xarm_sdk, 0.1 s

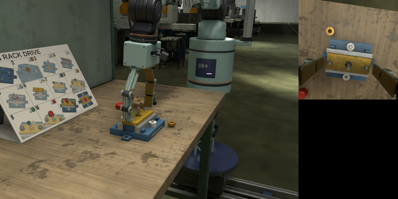R 1020 -24 72, 0 -7 -100, 100 0 0, 151. Base. Camera 1849 388 401, -87 -39 -30, -41 91 1
arm.set_servo_cartesian([1019.7, -23.6, 72.4, 179.9, 3.9, 90.1])
arm.set_gripper_position(732)
base.move(0.0, 0.0, 0.0)

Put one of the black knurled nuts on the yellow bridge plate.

arm.set_servo_cartesian([1018.8, -24.0, 89.4, 179.9, 3.9, 91.1])
arm.set_gripper_position(538)
